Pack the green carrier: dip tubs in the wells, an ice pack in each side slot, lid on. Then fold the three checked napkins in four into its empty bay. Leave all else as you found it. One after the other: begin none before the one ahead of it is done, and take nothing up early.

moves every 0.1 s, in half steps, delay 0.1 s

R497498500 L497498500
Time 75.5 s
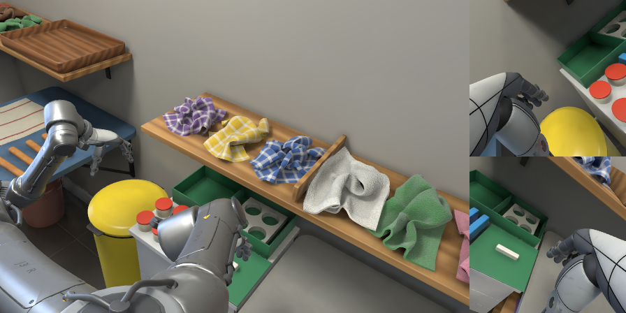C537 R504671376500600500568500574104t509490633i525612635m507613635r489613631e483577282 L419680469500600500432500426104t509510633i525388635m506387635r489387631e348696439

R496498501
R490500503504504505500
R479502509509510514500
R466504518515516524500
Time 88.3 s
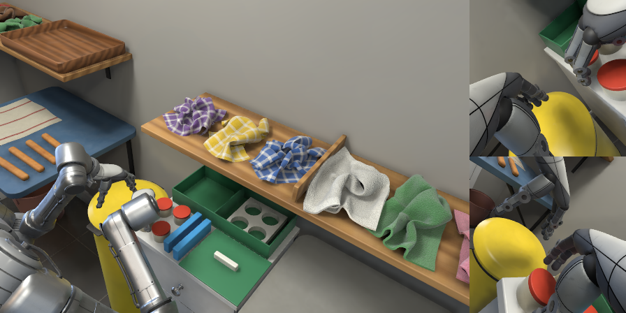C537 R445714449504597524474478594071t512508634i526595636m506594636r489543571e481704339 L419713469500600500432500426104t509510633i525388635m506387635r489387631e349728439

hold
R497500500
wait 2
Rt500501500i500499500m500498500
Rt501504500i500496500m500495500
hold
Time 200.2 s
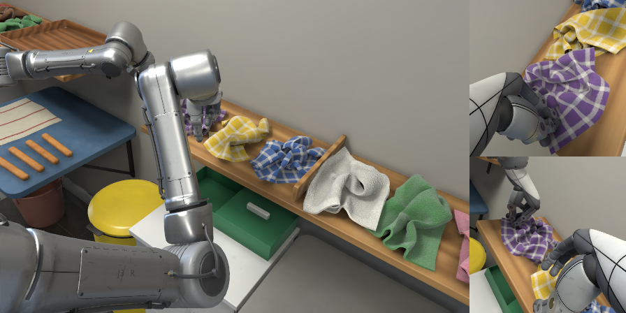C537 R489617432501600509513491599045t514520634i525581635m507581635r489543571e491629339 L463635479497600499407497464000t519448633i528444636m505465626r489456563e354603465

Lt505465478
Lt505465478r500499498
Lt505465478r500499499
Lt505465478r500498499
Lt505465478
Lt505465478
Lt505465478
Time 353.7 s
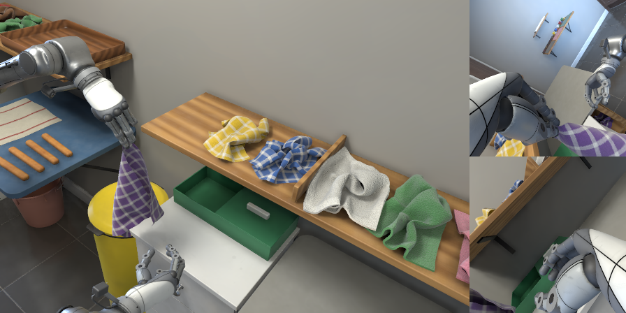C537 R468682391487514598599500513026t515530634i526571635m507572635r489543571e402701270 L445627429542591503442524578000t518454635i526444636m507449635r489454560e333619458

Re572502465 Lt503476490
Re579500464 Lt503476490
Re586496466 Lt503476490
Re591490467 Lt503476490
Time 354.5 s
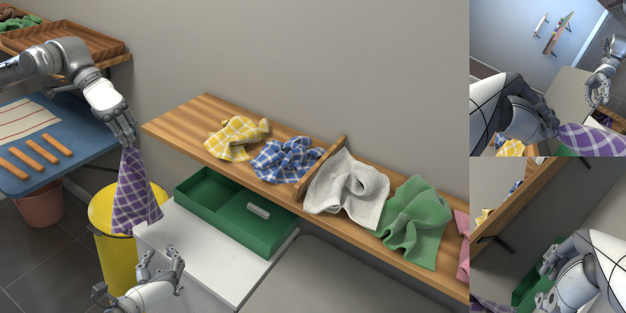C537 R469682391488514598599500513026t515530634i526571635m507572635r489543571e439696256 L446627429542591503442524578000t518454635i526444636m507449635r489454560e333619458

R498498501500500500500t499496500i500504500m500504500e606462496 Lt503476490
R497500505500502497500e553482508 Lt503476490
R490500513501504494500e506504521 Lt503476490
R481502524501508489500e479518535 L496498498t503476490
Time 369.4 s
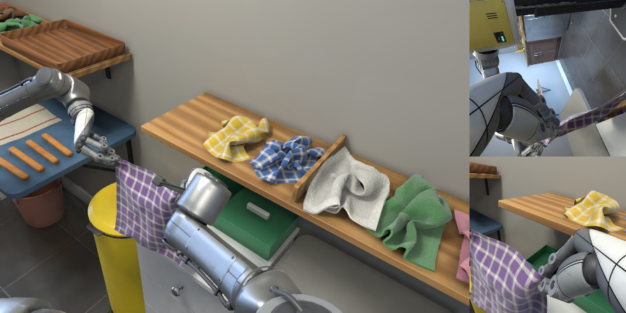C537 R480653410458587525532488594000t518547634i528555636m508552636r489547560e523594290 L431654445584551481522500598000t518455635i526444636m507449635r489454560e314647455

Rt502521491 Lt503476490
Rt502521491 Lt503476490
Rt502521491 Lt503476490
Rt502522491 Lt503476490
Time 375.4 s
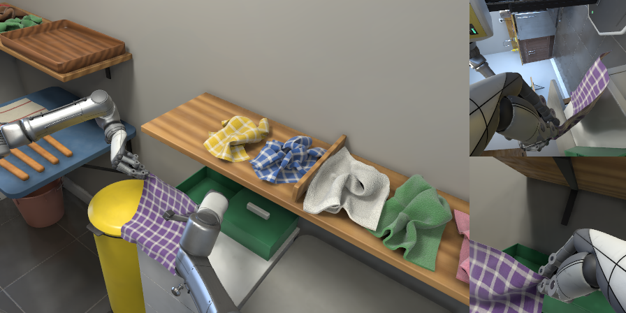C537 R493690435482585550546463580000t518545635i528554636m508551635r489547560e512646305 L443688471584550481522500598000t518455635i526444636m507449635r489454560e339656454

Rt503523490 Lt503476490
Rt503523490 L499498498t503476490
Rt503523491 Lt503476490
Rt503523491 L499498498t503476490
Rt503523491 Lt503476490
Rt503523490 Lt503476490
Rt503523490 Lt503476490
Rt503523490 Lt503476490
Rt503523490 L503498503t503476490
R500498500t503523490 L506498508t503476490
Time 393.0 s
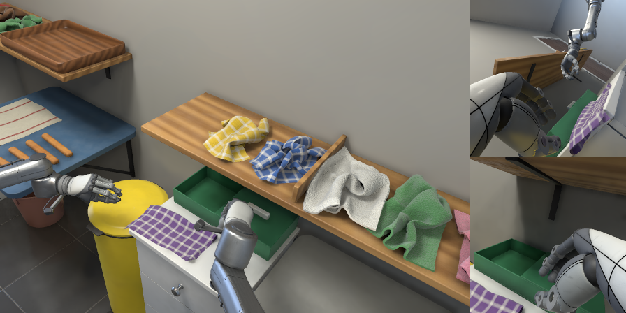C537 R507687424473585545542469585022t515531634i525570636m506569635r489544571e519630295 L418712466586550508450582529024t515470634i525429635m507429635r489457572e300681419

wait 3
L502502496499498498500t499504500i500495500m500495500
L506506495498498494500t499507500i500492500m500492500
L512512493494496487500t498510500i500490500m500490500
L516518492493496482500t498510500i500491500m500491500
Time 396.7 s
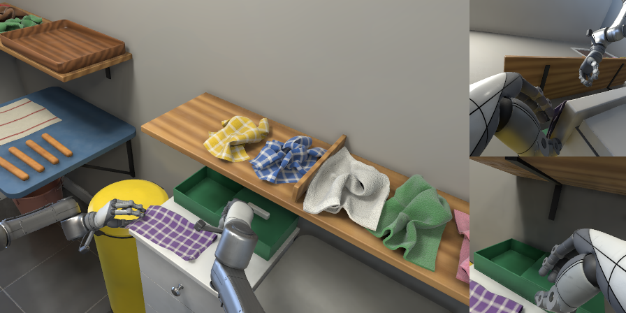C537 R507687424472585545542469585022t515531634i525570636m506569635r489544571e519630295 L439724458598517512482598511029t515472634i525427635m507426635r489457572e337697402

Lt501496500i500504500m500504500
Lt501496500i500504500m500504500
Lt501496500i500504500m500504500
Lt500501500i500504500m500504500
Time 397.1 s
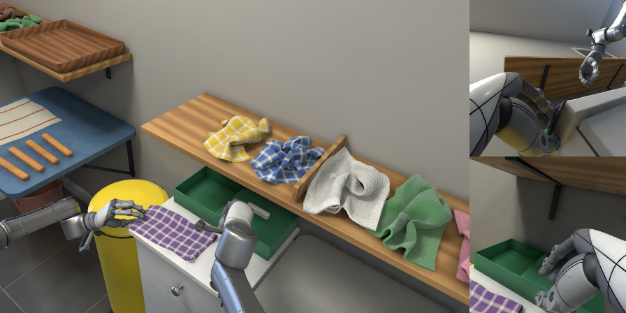C537 R507687424472585545542469585022t515531634i525570636m506569635r489544571e519630295 L439724458598517512482598511021t515469634i525432635m507431635r489457572e337697402

Li500504500m500504500
Li500505500m500504500
Li500505500m500504500
Li500505500m500504500
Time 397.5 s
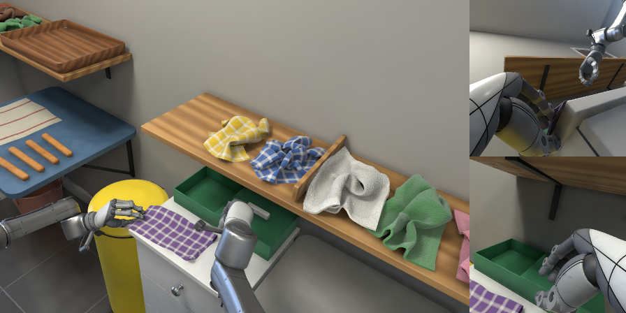C537 R507687424472585545542469585022t515531634i525570636m506569635r489544571e519630295 L439724458598517512482598511016t515469634i525437635m507437635r489457572e337697402

Li500505500m500505500
Li500505500m500505500
Li500506500m500505500
Li500507499m500505500
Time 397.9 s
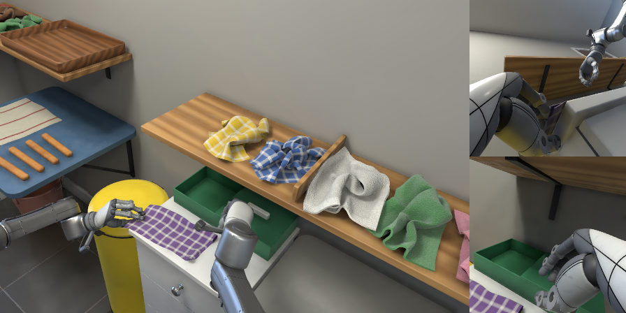C537 R507687424472585545542469585022t515531634i525570636m506569635r489544571e519630295 L439724458598517512482598511011t515470634i526442637m507443635r489457572e337697402

Li499507498m500505500
Lt500497500i498505499m500501500
Lt501488498i497509497m500504497r500500498
Lt502480495i496513495m499508495r500500497
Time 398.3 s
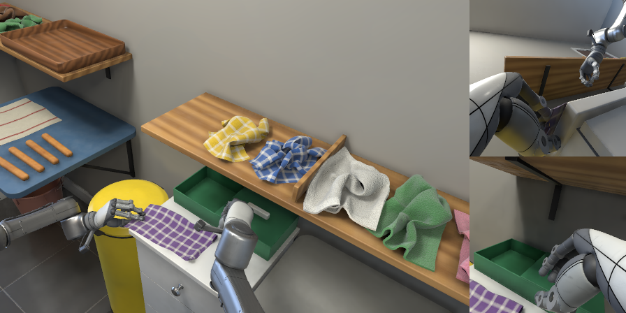C537 R507687424472585545542469585022t515531634i525570636m506569635r489544571e519630295 L439723458598516512482598511008t515469635i527443637m507446635r489457570e337697402

Lt503475492i495516494m499511494r500500497
L499500498t503475492i495516494r500500497
L497500500t503474492r500500497
Lt503474492r500500497
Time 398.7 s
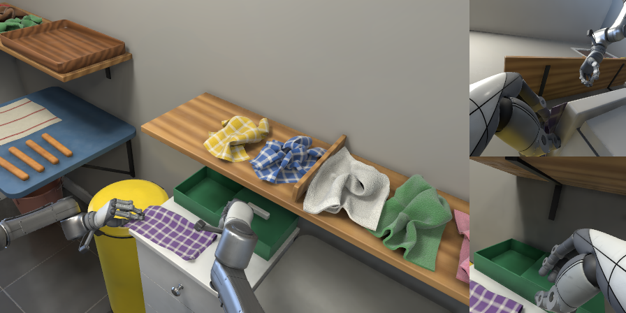C537 R507686424472585545542469585022t515531634i525570636m506569635r489544571e519630295 L439723459598516512482598511000t517462633i526446636m508449634r489457567e337697402

Lt502481493m498509496r500500497
L499504498t502481493r500499497
Lt502481493r500499497
L499504498t502480493r500499497
Lt502480493r500499498
L497504500t502480493
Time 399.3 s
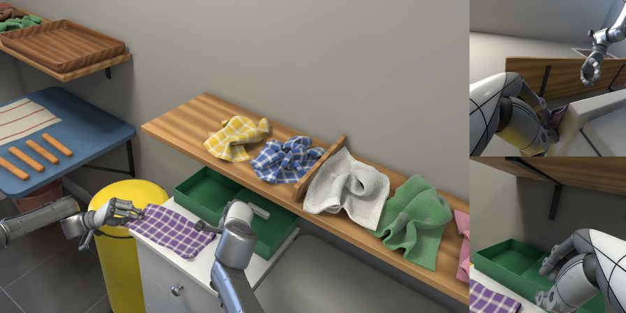C537 R507687424472585545542469585022t515531634i525570636m506569635r489544571e519630295 L439723459598516512483598511000t517462634i526446636m508448635r489455561e337697402

Lt502480493m497510495r500498499
L497502500t502480493
Lt502480493
Lt502480493
L497502500t502480493
L496502501t502480493
Lt502480493
Lt502480493
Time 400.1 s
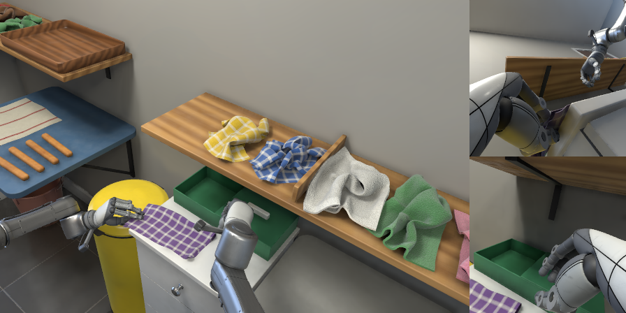C537 R507687424472585545542469585022t515531634i525570636m506569635r489544571e519630295 L438723459598516512482598511000t517462634i526447635m509448635r489453560e337697402

Lt502480493
Lt502480493
Lt502480493
Lt502480493
Lt502480493
Lt502480493
Lt502480493
Lt502480493
L497496500t502480493
L497486500t502480492
L496470501t502479492m497511494
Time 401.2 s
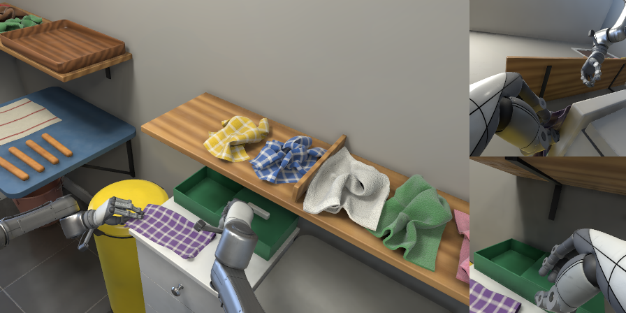C537 R507687424472585545542469585022t515531634i525570636m506569635r489544571e519630295 L438722459598517512482598511000t517462634i525449635m509448635r489453560e336697401

L496456501t502482494i497509496m497510495e476500499
L494444502t501489497i498506498m499506497
L493436504500502500500t501491497i499505498m500504498
L494432505t501491497
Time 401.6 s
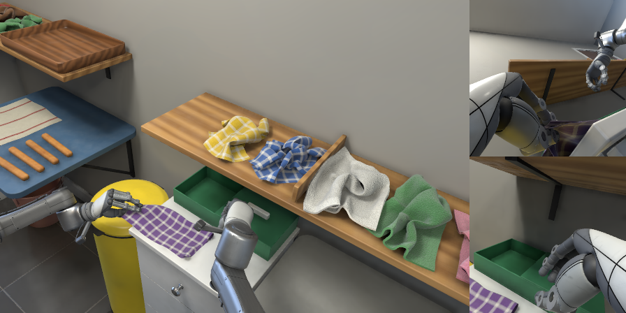C537 R507687424472585545542469585022t515531634i525570636m506569635r489544571e519630295 L437711460598517511482598511000t516462634i525450634m507450635r489453560e329697401

L495434507t501490497
L494434508500500497500t501490497e477492513
L495434509500502497500t501490497e478490521
L495434512t501490497e484490521
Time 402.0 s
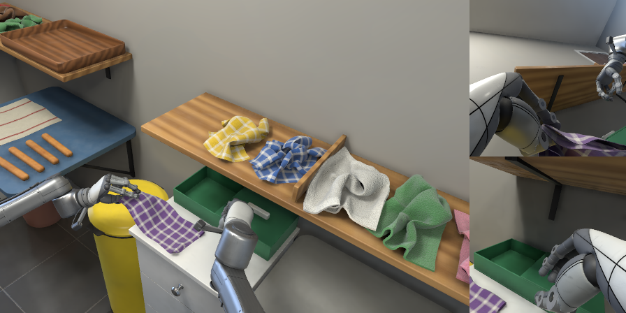C537 R507687424472585545542469585022t515531634i525570636m506569635r489544571e519630295 L436697462598517510482598511000t516463634i526450634m506450635r489453560e323696403

L496436514499502496500t501490497e491492518
L495436517498502494500t501490497e505498509
L497436518498502494500t501490497e511500507
L497436518496500495500t501490497e507494515
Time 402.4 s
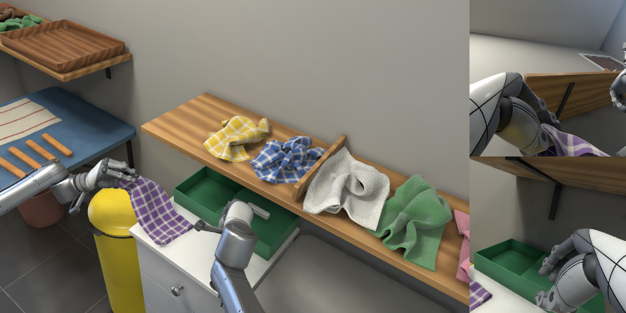C537 R507687424472585545542469585022t515531634i525570636m506569635r489544571e519630295 L436684465599514508485598510000t516463634i526450634m506450635r489453560e322695405

L496438521496500495500t501490497i498503499e501490523
L495438522498502494500t501490497e501488530
L499438524496502493500t501490497e505488532
L504440527t501490497
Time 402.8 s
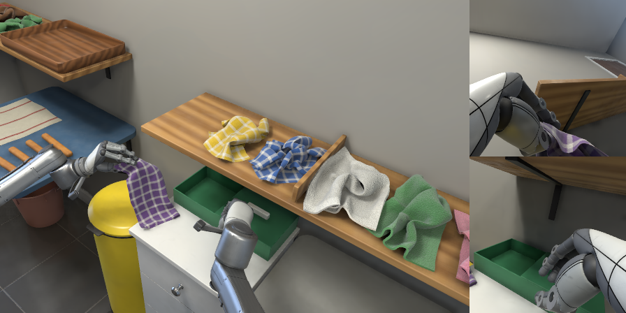C537 R507687424473585545542469585022t515531634i525570636m506569635r489544571e519630295 L436671470599511507488599508000t516463634i525449635m506450635r489453560e322692411

L511446532498502494500t501490497
L518454537498502494500t501490497
L524462542496500495500t501490497
L530470546497500497500t501490497e543478543
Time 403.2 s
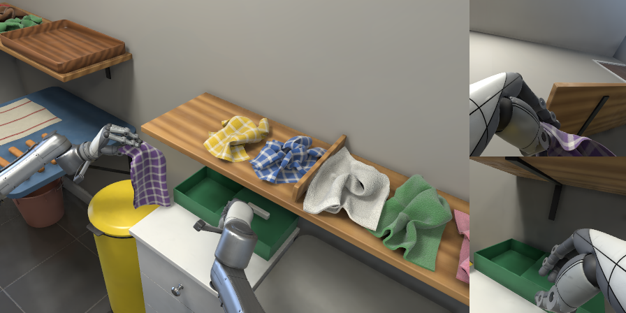C537 R507687424473585545542469585022t515531634i525570636m506569635r489544571e519630295 L440660480600508505492600505000t516463634i525449635m506450635r489453560e327689418

L535476546497500497500t501490497e550476545
L538484546497500497500t501490497e555476543
L539488548497500497500t501489497i499505498m500504498
L539488548t501487496i498506498m500505497
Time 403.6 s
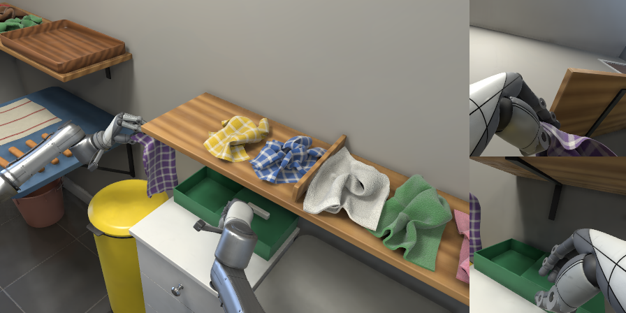C537 R507687424473585545542469585022t515531634i525570636m506569635r489544571e519630295 L449657490600505504495600504000t516462634i526449635m506450635r489453560e338684427

L541490547499500498500t501490497i499504498m500504498
L538490544499500498500t501488497i498505498m499505498
L534490542499500498500t501486496i498506498m499506497
L530492537499500498500t502483494i498506497m499507496
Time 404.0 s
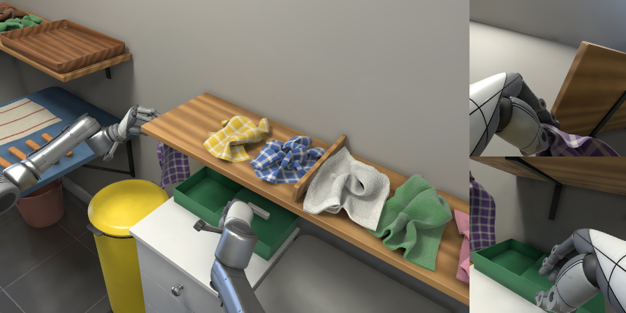C537 R507687424473585545542469585022t515531634i525570636m506569635r489544571e519630295 L457655500600504503496600503000t516462634i525450635m506450635r489453560e350678434

L527492530499500498500t501490497i499504498m500504498e542464530
L520492525t501490497
L512494518t501491498
L509496511t501491497
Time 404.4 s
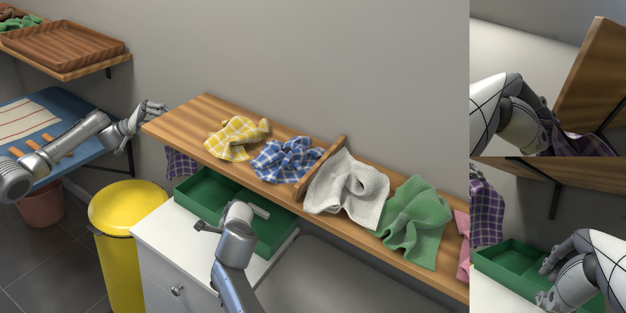C537 R507687424473585545542469585022t515531634i525570636m506569635r489544571e519630295 L461654505600503503497600502000t516462634i526449634m507450635r489453560e357672439

L505496506t501491497
Lt501491497
Lt501490497
Lt501490498
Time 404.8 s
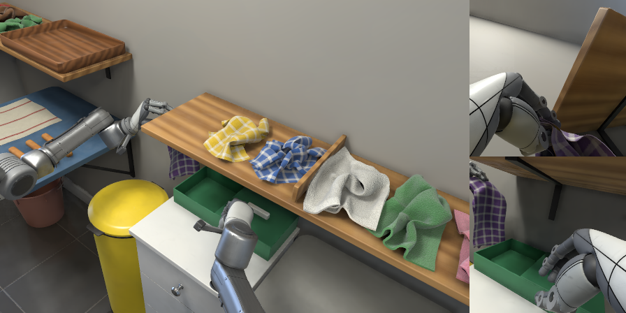C537 R507687424472585545542469585022t515531634i525570636m506569635r489544571e519630295 L462654506600503503497600502000t516462634i526449634m507450635r489453560e359670439

Lt501490498
Lt501491497
Lt501491497
Lt501491497
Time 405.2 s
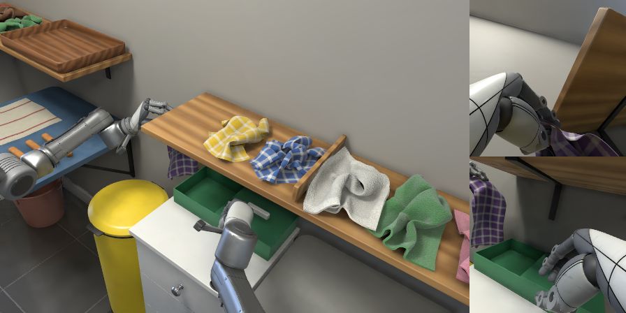C537 R507687424472585545542469585022t515531634i525570636m506569635r489544571e519630295 L462654506600503503497600502000t516462634i526449634m507450635r489453560e359670439

Lt501491497
L497496500t501491497
Lt501491497
Lt501491497
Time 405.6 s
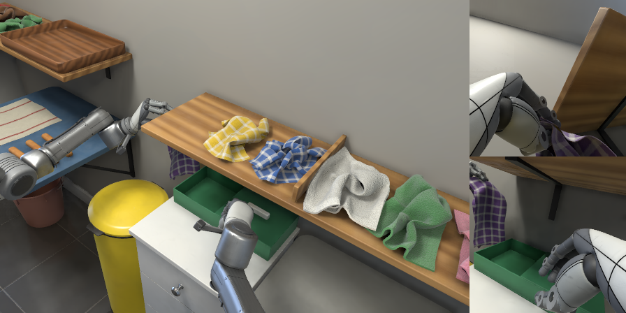C537 R507687424472585545542469585022t515531634i525570636m506569635r489544571e519630295 L462654506600503503497600502000t516462634i526449634m507450635r489453560e359670440

Lt501490498
Lt501490498
Lt501490497
Lt501491497
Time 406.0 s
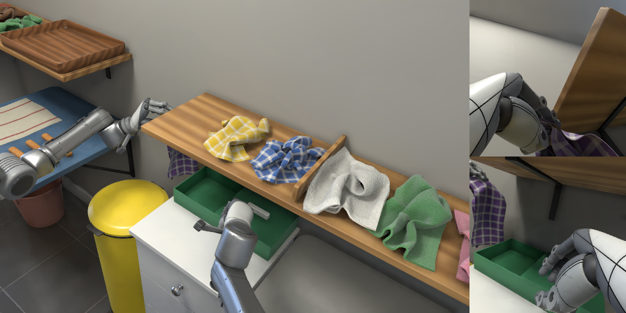C537 R507687424472585545542469585022t515531634i525570636m506569635r489544571e519630295 L462654506600503503497600502000t517462634i526449634m507450635r489453560e359670440

Lt501491497
Lt501491497
Lt501491497
Lt501491497
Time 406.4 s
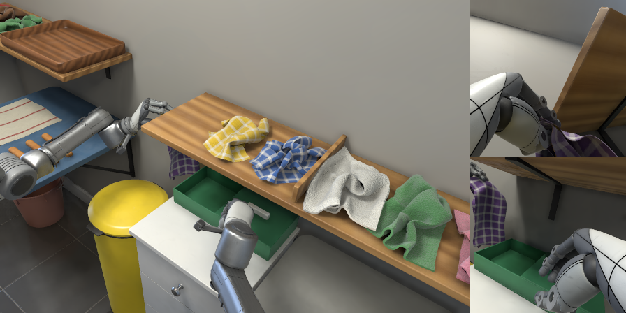C537 R507687424472585545542469585022t515531634i525570636m506569635r489544571e519630295 L462654506600503503497600502000t516462634i526449634m507450635r489453560e359670440

Lt501491497
Lt501491497
Lt501491497
Lt501490498
Lt501490498
Lt501490497
Lt501491497
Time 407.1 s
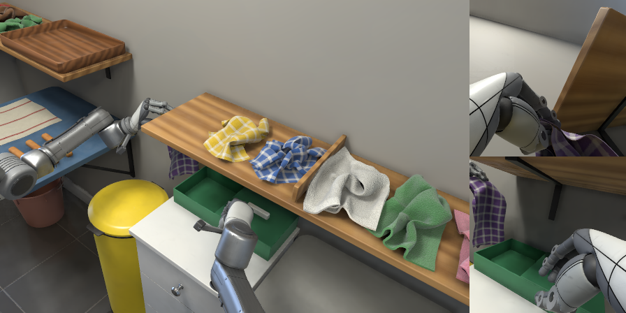C537 R507687424472585545542469585022t515531634i525570636m506569635r489544571e519630295 L462654506600503503497600502000t516462634i526449634m507450635r489453560e359670440

Lt501491497
Lt501491497
Lt501491497
L499498496499500498500t501491497
L502500493t501491497
L508504491497498497500t501491497
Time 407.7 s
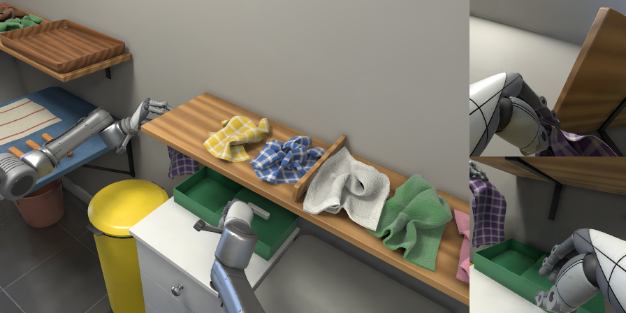C537 R507687424472585545542469585022t515531634i525570636m506569635r489544571e519630295 L462654505600503503497600502000t516462634i526449634m507450635r489453560e359671439

L517510486496496493500t501490498
L523516481494494489500t501490498
L529518476494494489500t501490497
L533518473492494491500t501491497
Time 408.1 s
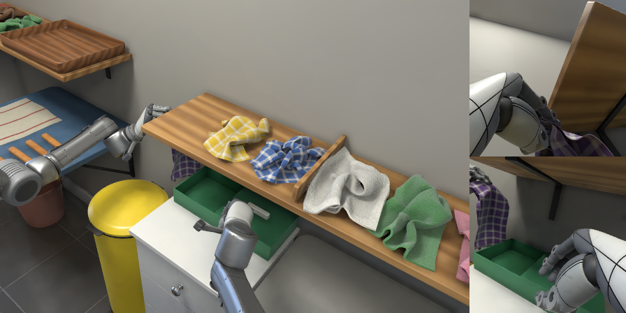C537 R507687424473585545542469585022t515531634i525570636m506569635r489544571e519630295 L468658501600496507504600497000t516462634i526449634m507450635r489453560e365673435

L534514472494492492500t501491497
L536510471496490493500t501491497
L536506471498490494500t501491497
L537504470497492497500t501491497
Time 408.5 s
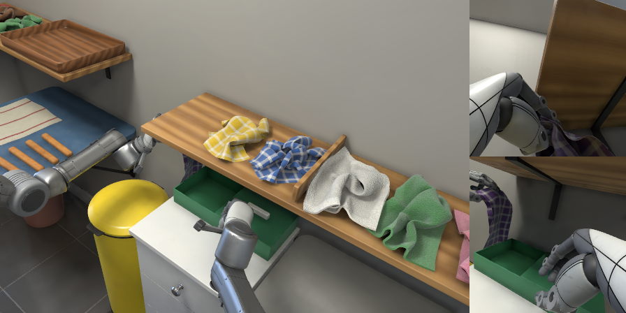C537 R507687424472585545542469585022t515531634i525570636m506569635r489544571e519630295 L475660497599492513509599495000t516462634i526449634m507450635r489453560e372676428

L537502470497492497500t501491497
L536502471499492498500t501491497
L536500471499492498500t501490497
L534500472500494500500t501490498
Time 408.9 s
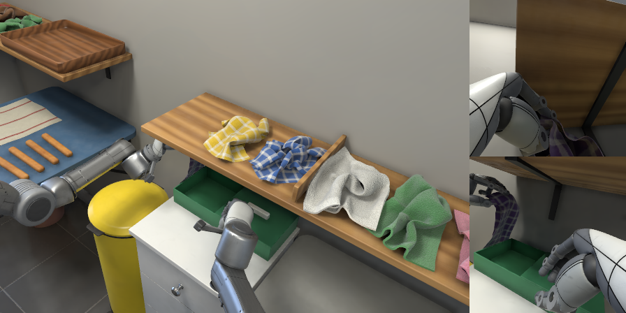C537 R507687424472585545542469585022t515531634i525570636m506569635r489544571e519630295 L483661491598491519510599494000t516462634i526449634m507450635r489453560e378678421

L533498473502496499500t501490498
L528498477500496500500t501491497
L522500479500496500500t501491497
L516500485500496500500t501491497
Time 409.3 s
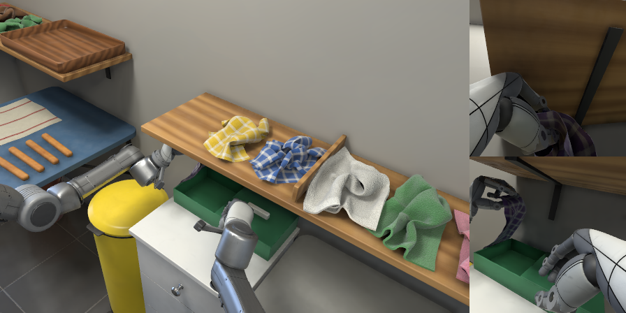C537 R507687424472585545542469585022t515531634i525570636m506569635r489544571e519630295 L491662486597490522511599495000t516462634i526449634m507450635r489453560e382677417

L510498490t501491497e508494504
L503496495t501491497
L496498498t501491497
L492496499500498500500t501491497
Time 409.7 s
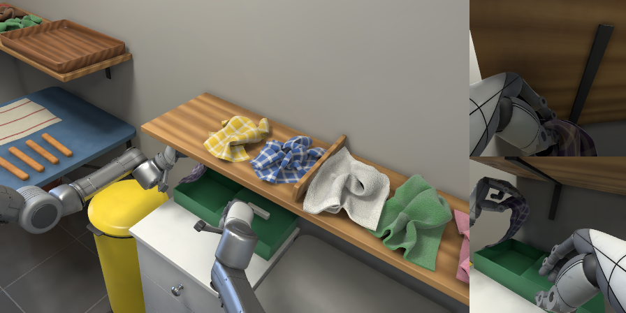C537 R507687424472585545542469585022t515531634i525570636m506569635r489544571e519630295 L492662485597491523511599495000t516462634i526449634m507450635r489453560e383677417

L487498503t501490497
L482498507501496502500t501490498
L478496511501494502500t501490498
L475496513501492502500t501491497
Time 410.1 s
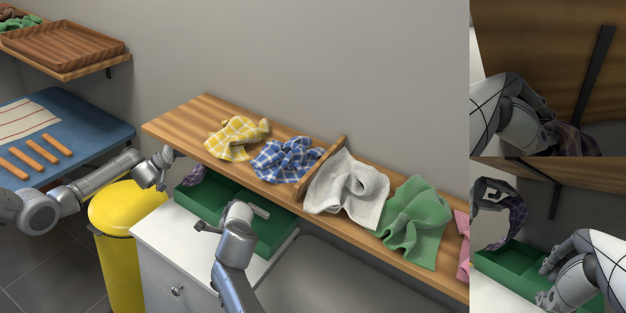C537 R507687424472585545542469585022t515531634i525570636m506569635r489544571e519630295 L489662487596491526510599496000t516462634i526449634m507450635r489453560e381679416

L470498514501492502500t501491497
L469498515501492502500t501491497
L469496515501492502500t501491497
L469498515501490502500t501491497
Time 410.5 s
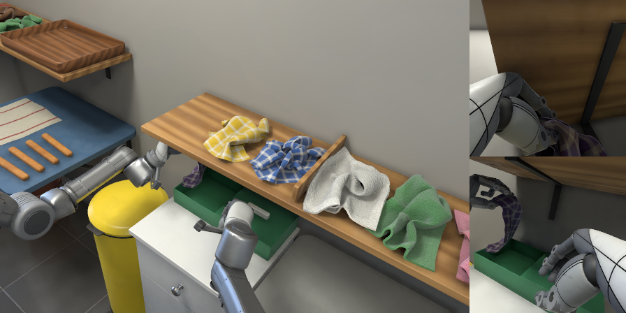C537 R507687424472585545542469585022t515531634i525570636m506569635r489544571e519630295 L483661490595493532509600497000t516462634i526449634m507450635r489453560e377682415

L472498513501492502500t501491497
L473498512498492501500t501491497
L476498512500492500500t501491497
L479498509501494502500t501490498
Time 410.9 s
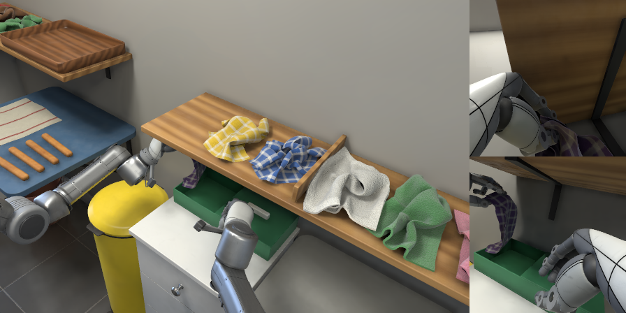C537 R507687424472585545542469585022t515531634i525570636m506569635r489544571e519630295 L478662493593494537508600498000t516462634i526450634m507450635r489453560e374684413

L484498505501496502500t501490498e491500508
L487498506t501490497
L490498503500498500500t501491497
Lt501491497
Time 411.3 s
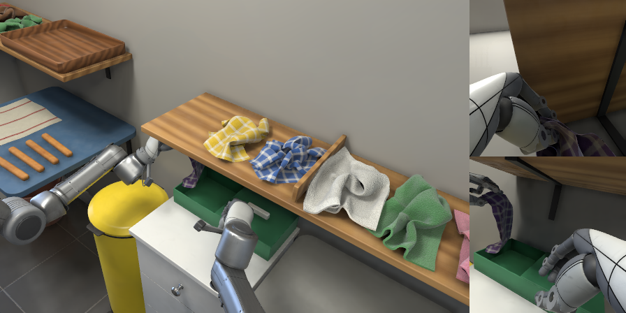C537 R507687424472585545542469585022t515531634i525570636m506569635r489544571e519630295 L476662495592495539507600498000t516462634i526449634m507450635r489453560e372685413

L494498499t501491497
L497496500t501491497
Lt501491497
Lt501491497
Lt501491497
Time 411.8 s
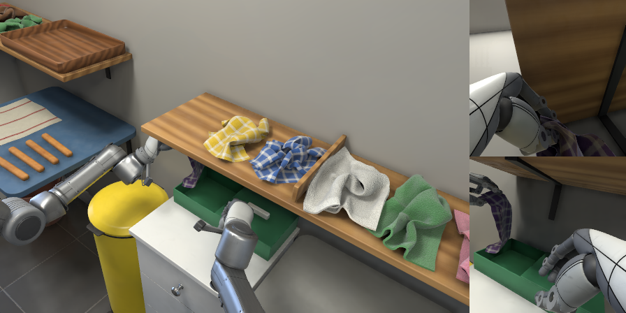C537 R507687424472585545542469585022t515531634i525570636m506569635r489544571e519630295 L475662495592495539507600498000t516462634i526449634m507450635r489453560e372685413

Lt501491497
Lt501490498
Lt501490498
Lt501490498
Lt501491497
Lt501491496
Lt501491497
Lt501491497
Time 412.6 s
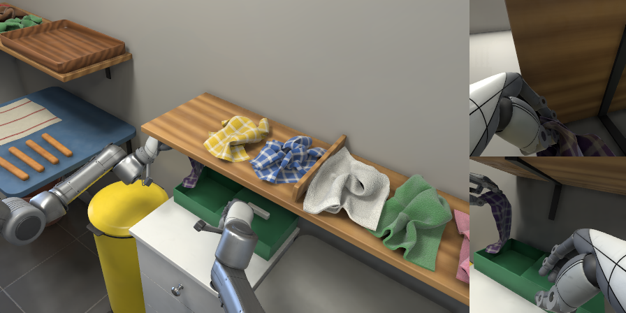C537 R507687424472585545542469585022t515531634i525570636m506569635r489544571e519630295 L476662495592495539507600498000t517462634i526449634m507450635r489453560e372685413

Lt501490498
Lt501490498
Lt501491497
L500498497501502502500t501491497
L506500495501504502500t501491497
L514500491501508504500t501491497
L520502486502512506500t501491497
L523504484504514507500t501491497
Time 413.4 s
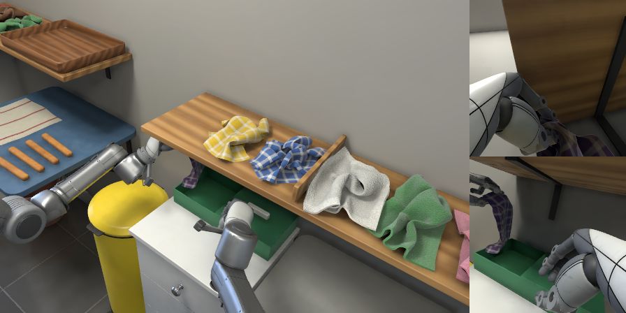C537 R507687424472585545542469585022t515531634i525570636m506569635r489544571e519630295 L478662494593496536504600499000t516462634i526449634m507450635r489453560e372684416

L527504483505516509500t501491497
L529502484503518510500t501490497
L529504482503518510500t501490498
L527504483502516509500t501490498
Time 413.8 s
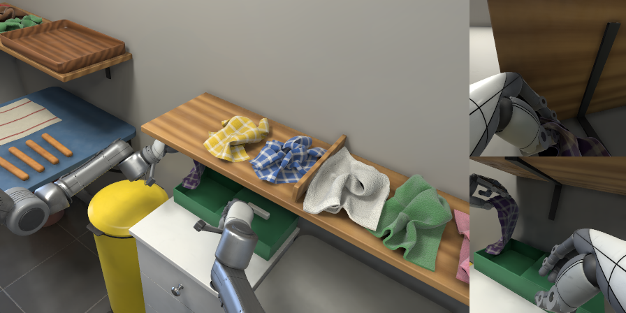C537 R507687424472585545542469585022t515531634i525570636m506569635r489544571e519630295 L485664490597502524498600501000t516462634i526450634m507450635r489453560e373680421

L524506483505516509500t501491497
L524508483506516511500t501491497
L524510483504512512500t501491497e511474530
L524510483509510514500t501490497
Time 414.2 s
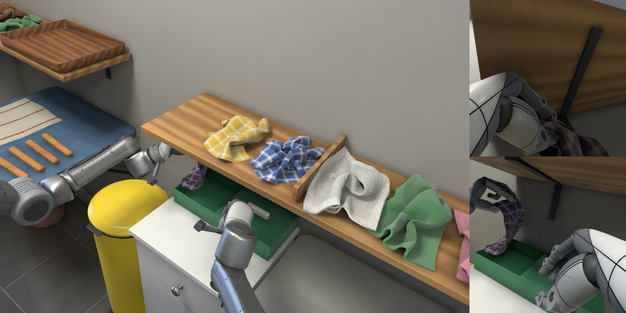C537 R507687424472585545542469585022t515531634i525570636m506569635r489544571e519630295 L491666486599508513491599505000t516462634i526449634m507450635r489453560e376676426

L522512482510508515500t501491497
L520512484510508515500t501491497
L520512484510506515500t501491497
L519512485509506514500t501490497
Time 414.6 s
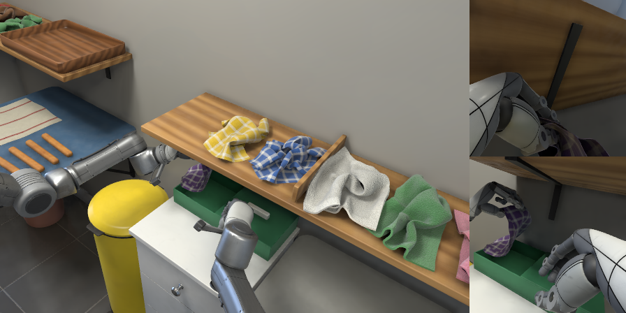C537 R507687424472585545542469585022t515531634i525570636m506569635r489544571e519630295 L496670482598517508482597513000t516462634i526449634m507450635r489453560e377672429

L516510485507506512500t501491497
L511508488506506511500t501491497
L508506491505504509500t501491497
L505504493504502505500t501491497
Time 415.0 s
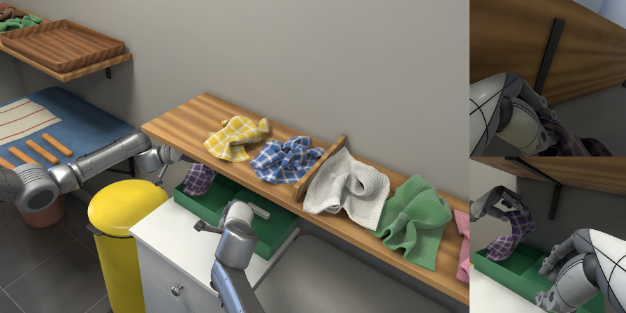C537 R507687424472585545542469585022t515531634i525570636m506569635r489544571e519630295 L500673479597525505474595519000t516462634i526450634m507450635r489453560e378670431

L502500496503500503500t501490498
Lt501490498
Lt501491497
Lt501491497
